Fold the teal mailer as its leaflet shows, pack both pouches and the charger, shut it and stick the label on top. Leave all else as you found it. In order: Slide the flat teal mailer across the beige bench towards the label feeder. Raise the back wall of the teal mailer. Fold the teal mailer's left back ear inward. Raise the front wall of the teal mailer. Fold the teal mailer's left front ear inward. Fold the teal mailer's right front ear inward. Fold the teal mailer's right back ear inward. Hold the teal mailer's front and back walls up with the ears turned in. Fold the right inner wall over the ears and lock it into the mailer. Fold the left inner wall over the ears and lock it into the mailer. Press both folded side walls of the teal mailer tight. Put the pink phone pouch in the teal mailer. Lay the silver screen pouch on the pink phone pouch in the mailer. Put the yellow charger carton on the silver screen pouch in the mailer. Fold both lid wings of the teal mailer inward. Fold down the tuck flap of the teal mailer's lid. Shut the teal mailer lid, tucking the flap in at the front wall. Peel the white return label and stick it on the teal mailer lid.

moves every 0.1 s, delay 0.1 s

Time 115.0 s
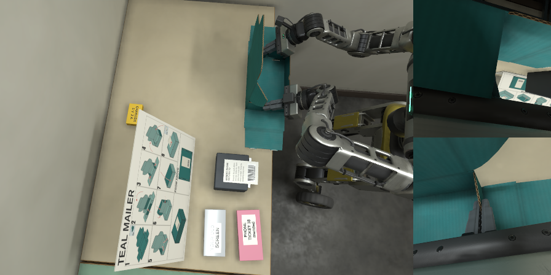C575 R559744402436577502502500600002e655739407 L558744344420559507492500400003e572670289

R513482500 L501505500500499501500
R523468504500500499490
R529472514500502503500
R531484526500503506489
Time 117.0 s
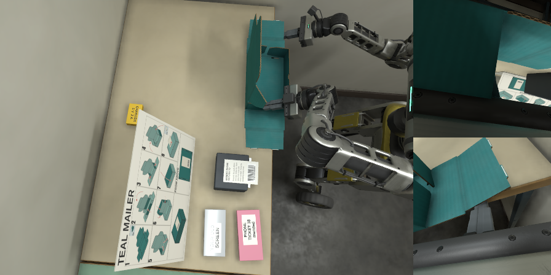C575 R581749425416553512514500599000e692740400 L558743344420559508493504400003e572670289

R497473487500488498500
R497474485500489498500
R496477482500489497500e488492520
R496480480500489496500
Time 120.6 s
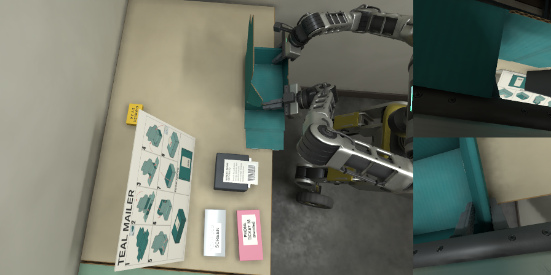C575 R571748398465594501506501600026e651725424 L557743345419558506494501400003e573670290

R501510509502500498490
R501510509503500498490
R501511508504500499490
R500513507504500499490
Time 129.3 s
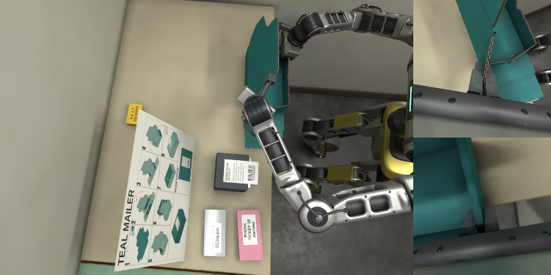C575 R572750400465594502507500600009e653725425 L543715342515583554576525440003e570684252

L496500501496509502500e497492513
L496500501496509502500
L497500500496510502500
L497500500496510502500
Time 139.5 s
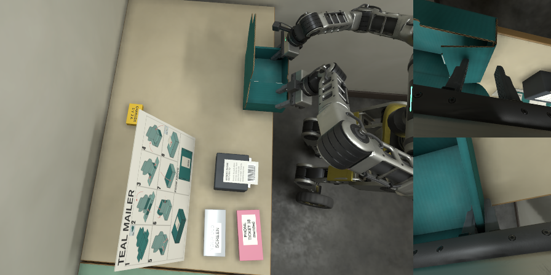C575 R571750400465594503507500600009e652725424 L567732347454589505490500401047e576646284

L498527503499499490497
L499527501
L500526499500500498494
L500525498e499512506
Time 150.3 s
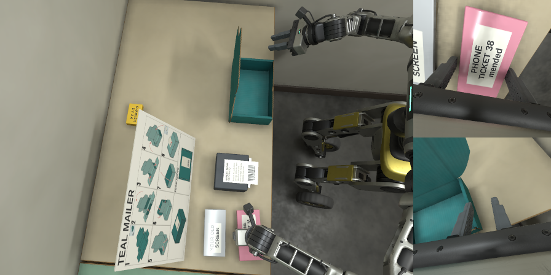C575 R562721396428566522529500596032e647727421 L540751232500600500600500501083e601671203

L500500500500500500497
L500500500500500500497
L500500500500500500497
L500500500500500500497
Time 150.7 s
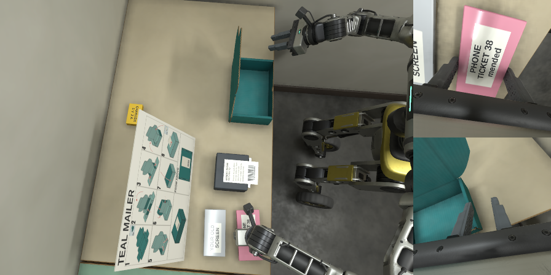C575 R562721396428566522529500596032e647727421 L540751232500600500600500501079e601671203

hold
L500500500500500500497
hold
L500500500500500500497
hold
L500500500500500500497
L500498500
L500485500
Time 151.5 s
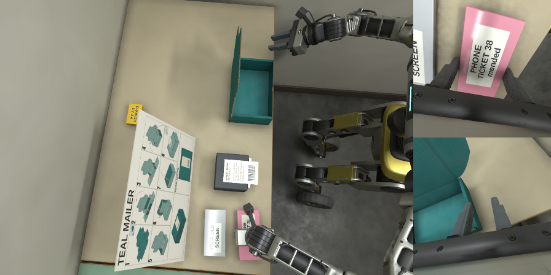C575 R562721396428566522529500596032e647727421 L540751232500600500600500501075e601671203

L500471500500500500497
L500464500
L500464501
L499464501
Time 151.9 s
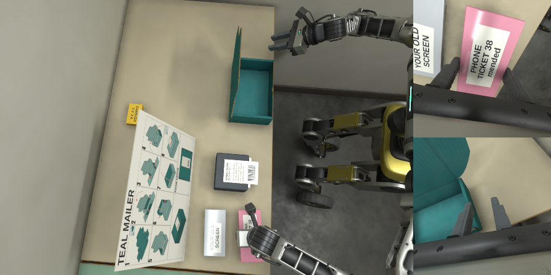C575 R562721396428566522529500596032e647727421 L540741232500600500600500501074e603670202

L500467500
L500480500
L500494500
hold
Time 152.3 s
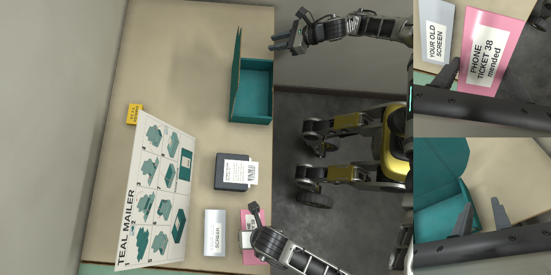C575 R562721396428566522529500596032e647727421 L540728232500600500600500501074e604668201

hold
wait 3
L501499500
hold
hold
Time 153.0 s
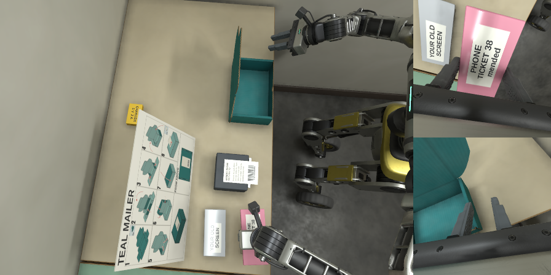C575 R562721396428566522529500596032e647727421 L540728232500600500600500501074e604668201

hold
L502499522
L503498545500501500500
L504498555
L504499554500501500500e477489519
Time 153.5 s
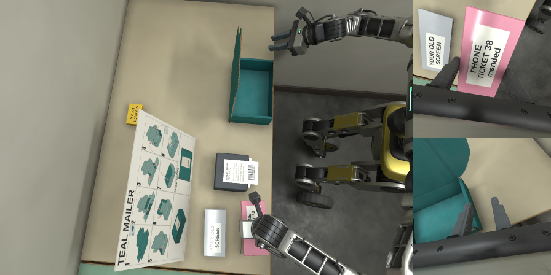C575 R562721396428566522529500596032e647727421 L541728242500600500600500500074e601667203

L504499553
L504498553500501500500
L505498553501502500500
L504498553
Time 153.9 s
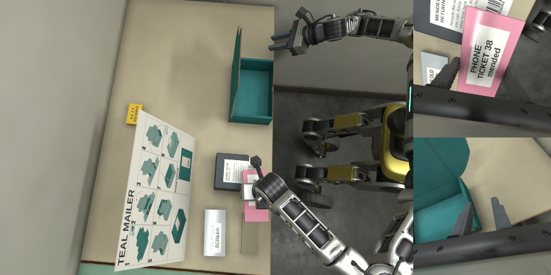C575 R562721396428566522529500596032e647727421 L543728266500600499600500499074e590663213

L504498553500501500500e476491533
L504498552500501500500e477490537
L504499552e479493539
L504499553501501500500e481496541
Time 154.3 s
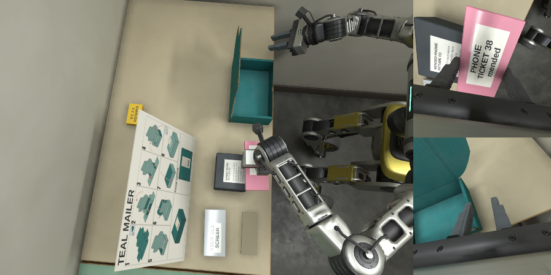C575 R562721396428566522529500596032e647727421 L545727292500600500600500497074e577658232

L504498553500502500500e483497543
L503498552500502500500e486498544
L504498552e489499545
L504498553501501500500e492501546
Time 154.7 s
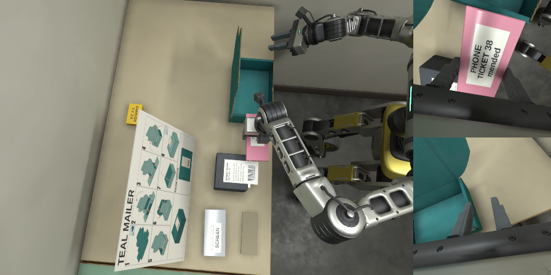C575 R562721396428566522529500596032e648727421 L547727316500600500600500495074e571658252

L504498553e495502548
L504499553500501500500e499503549
L504499552500502501500e502505550
L504499552e506506549
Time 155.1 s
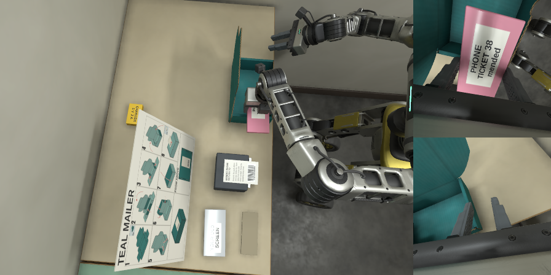C575 R562721396428566522529500596032e647727421 L549726340500600500600500493074e570659275

L503504549e509510548
L502513542500501500500e511514544
L499526525
L496537509
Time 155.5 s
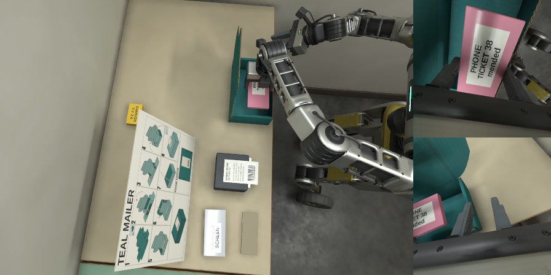C575 R562721396428566522529500596032e647727421 L550729358500600500600500492074e574663291

L495542500
L496540499
L497532499
L499522500501500500516
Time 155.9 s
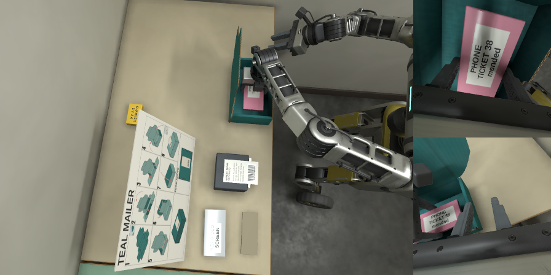C575 R562721396428566522529500596032e647727421 L549746360500600500600500492074e575674295

L500510500
hold
hold
hold
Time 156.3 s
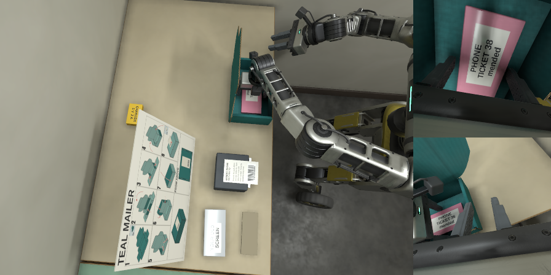C575 R562721396428566522529500596032e648727421 L548752360500600500600500492090e575678296

L500501500
hold
L500500500
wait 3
Re500500500 L500479500e499484499
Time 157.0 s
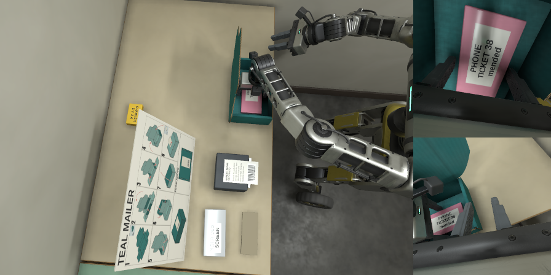C575 R562721396428566522529500596032e648727421 L548752360500600500600500492090e575678296

L500458500
L500450499
L501454495
L504464477
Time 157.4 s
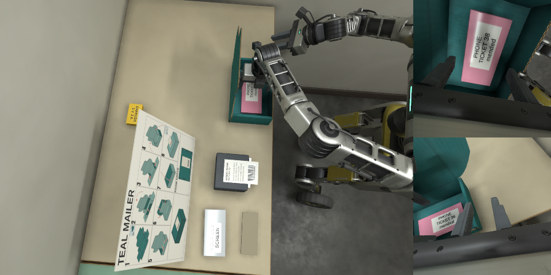C575 R562721396428566522529500596032e648727421 L548735360500600501600500492090e574669294

L508475459e490473454
L510485447500499500500
L511493442499499500503
L511496441
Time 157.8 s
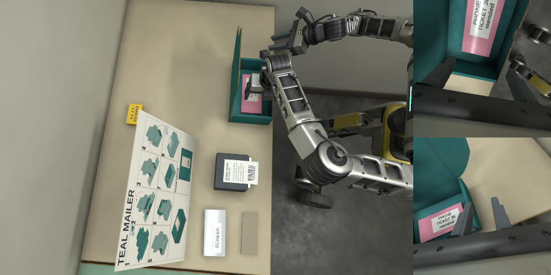C575 R562721396428566522529500596032e648727421 L552725342499600501600501492091e571658276

L511496441e505491441
L512495440500499499500e510492442
L511496440e515496442
L506498440e519501443
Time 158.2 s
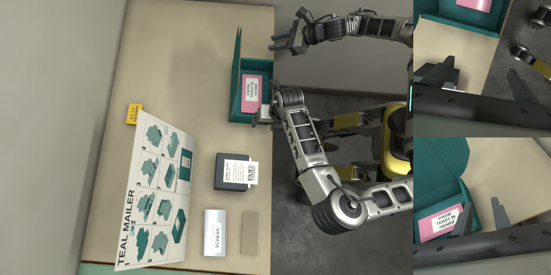C575 R562721396428566522529500596032e648727421 L557722316499600501600501493093e572654249

L500499440e522505447
L491502442499499499500e522508454
L481505445499499500503e521511462
L472509448499499500500e517512472
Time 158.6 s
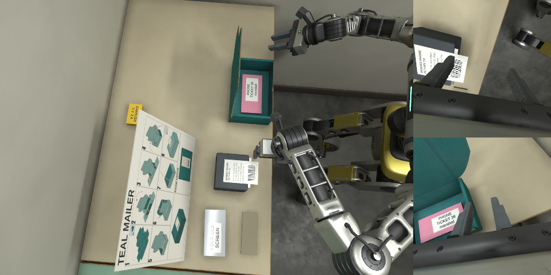C575 R562721396428566522529500596032e648727421 L553723287499600501600501494096e584658222

L467510452e513511480
L464510454e509509487
L463511454e505508492
L463510454500499500500e502507496
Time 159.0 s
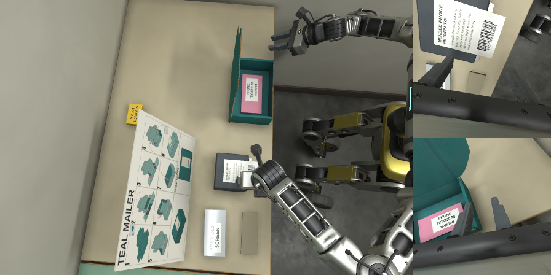C575 R562721396428566522529500596032e647727421 L540727268500600500600500495096e588661216

L463510454
L463510455
L463510455499499501503
L462511455
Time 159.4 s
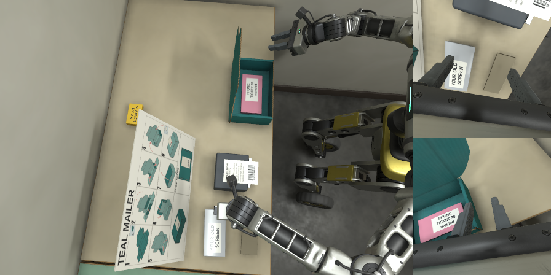C575 R562721396428566522529500596032e647727421 L523731248501600501600499496096e587665216

L465510459
L479506475
L492501493
L498499501
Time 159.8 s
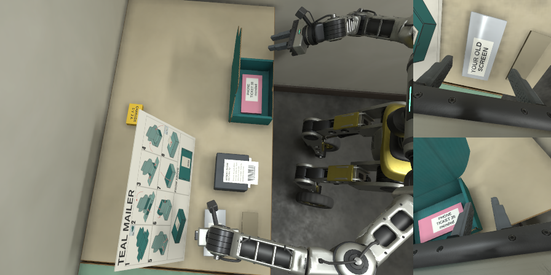C575 R562721396428566522529500596032e647727421 L512735233500600500600500496099e582669222

hold
hold
hold
L499514502500501500500e498503503
L499528503500502500500e496508505
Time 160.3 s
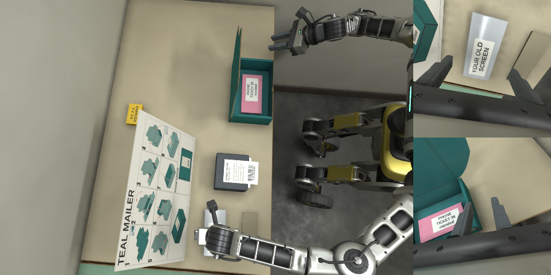C575 R562721396428566522529500596032e647727421 L511734234500600500600500496099e582669222

L499530502
L499524500
L500521500
L500520501
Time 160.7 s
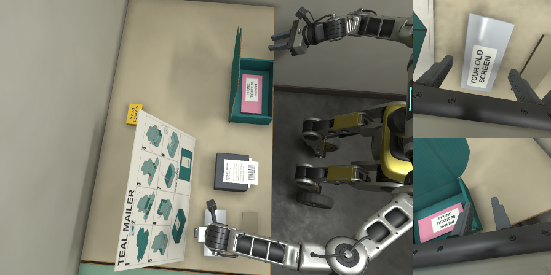C575 R562721396428566522529500596032e648727421 L511746234500600500600500495099e580673224

L500512500
hold
L500500500
L500500500500501500497
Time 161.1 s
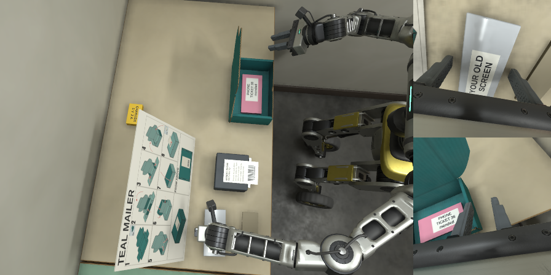C575 R562721396428566522529500596032e648727421 L511751235500600500600500495099e580676225

hold
L500500500500500500497
L500500500
L500500500500500500497
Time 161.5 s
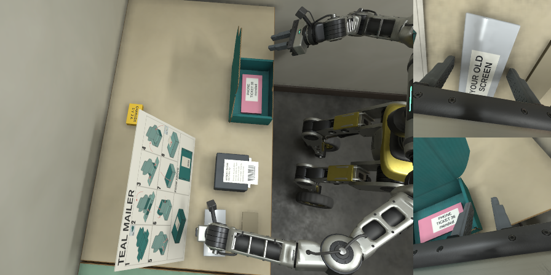C575 R562721396428566522529500596032e648727421 L511751235500600500600500494093e580676225

hold
L500500500500500500497
hold
L500500500500500500497
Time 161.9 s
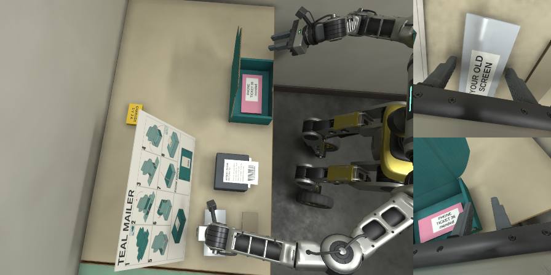C575 R562721396428566522529500596032e648727421 L511752235500600500600500494087e580676225

hold
L500500500500500500497
hold
L500500500500500500497
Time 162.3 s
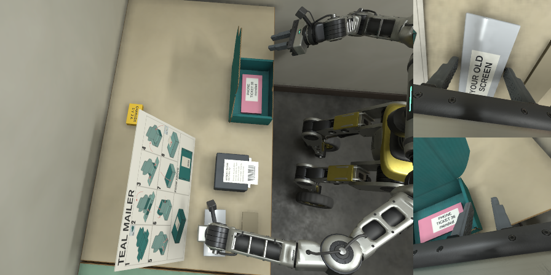C575 R562721396428566522529500596032e648727421 L511752235500600500600500494081e580676225

hold
L500500500500500500497
hold
L500500500500500500497
